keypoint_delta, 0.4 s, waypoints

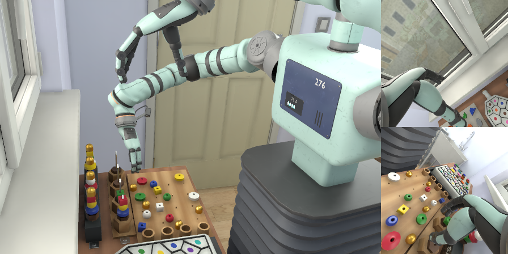R -128 584 887, -1 100 0, 33 0 -95, 46, tips 13 10 104, 20 68 105, 5 69 105. L -45 174 529, 0 100 0, 93 0 37, 81, tips 13 10 103, 18 -89 104, 3 -90 105. Base. Camera 705, 3 45 89, 100 -8 0

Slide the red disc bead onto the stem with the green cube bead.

R518566560502500500505500501t499500500i500500500m500500500 L499500500 B500500500
